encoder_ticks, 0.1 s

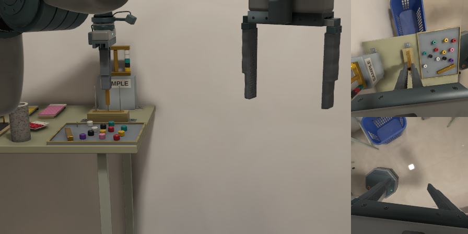R joints -3 107 4 130 -76 80 -140, 389 -459 1036, 0 0 -100, 0 -100 0, 128. L joints 85 32 -87 58 86 -88 -31, 768 321 912, -1 0 -100, -84 -54 1, 12. Torso joints 704. Camera -477 -885 1244, 77 59 -25, 60 -80 -2
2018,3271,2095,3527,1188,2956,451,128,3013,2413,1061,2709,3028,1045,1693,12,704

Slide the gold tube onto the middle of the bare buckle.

2019,3270,2094,3527,1187,2956,451,128,2995,2412,1062,2707,3019,1062,1692,8,704
